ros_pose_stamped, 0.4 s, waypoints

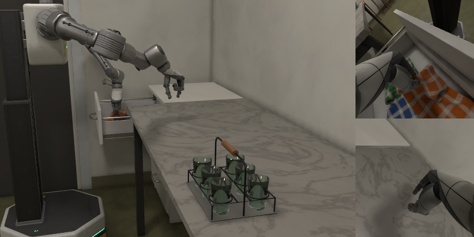R 618 -263 923, 0 0 -100, 96 29 0, 17, tips 15 27 134, 16 74 136, 7 47 80, -11 43 71. L 402 391 696, 4 24 -97, 17 95 24, 0, tips 17 -42 133, 18 -59 134, 7 -48 68, -11 -47 60. Base. Camera 145 -2074 1319, 25 93 -26, 96 -26 0
right_pose: {position: {x: 0.6181, y: -0.2628, z: 0.9230}, orientation: {x: 0.595, y: 0.804, z: -0.001, w: 0.000}}
right_gripper: {position: 0.0172}
right_thumb: {thumb_x: 0.0147, thumb_y: 0.0272, thumb_z: 0.1342}
right_index: {index_x: 0.0165, index_y: 0.0739, index_z: 0.1355}
right_middle: {middle_x: 0.0071, middle_y: 0.0473, middle_z: 0.0796}
right_ring: {ring_x: -0.0107, ring_y: 0.0431, ring_z: 0.0714}
left_pose: {position: {x: 0.4017, y: 0.3907, z: 0.6960}, orientation: {x: 0.086, y: 0.989, z: 0.123, w: 0.009}}
left_gripper: {position: 0.0000}
left_thumb: {thumb_x: 0.0172, thumb_y: -0.0418, thumb_z: 0.1329}
left_index: {index_x: 0.0178, index_y: -0.0587, index_z: 0.1339}
left_middle: {middle_x: 0.0072, middle_y: -0.0484, middle_z: 0.0680}
left_ring: {ring_x: -0.0108, ring_y: -0.0466, ring_z: 0.0604}
base: {forward: 0.0000, left: 0.0000, turn_left: 0.000}

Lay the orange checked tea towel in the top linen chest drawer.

right_pose: {position: {x: 0.6182, y: -0.2627, z: 0.9229}, orientation: {x: 0.595, y: 0.804, z: 0.000, w: 0.000}}
right_gripper: {position: 0.0175}
right_thumb: {thumb_x: 0.0149, thumb_y: 0.0271, thumb_z: 0.1341}
right_index: {index_x: 0.0168, index_y: 0.0739, index_z: 0.1358}
right_middle: {middle_x: 0.0071, middle_y: 0.0474, middle_z: 0.0798}
right_ring: {ring_x: -0.0106, ring_y: 0.0433, ring_z: 0.0709}
left_pose: {position: {x: 0.4008, y: 0.3741, z: 0.6779}, orientation: {x: 0.070, y: 0.989, z: 0.130, w: 0.010}}
left_thumb: {thumb_x: 0.0182, thumb_y: -0.0548, thumb_z: 0.1279}
left_index: {index_x: 0.0198, index_y: -0.0471, index_z: 0.1294}
left_middle: {middle_x: 0.0072, middle_y: -0.0485, middle_z: 0.0681}
left_ring: {ring_x: -0.0108, ring_y: -0.0466, ring_z: 0.0603}
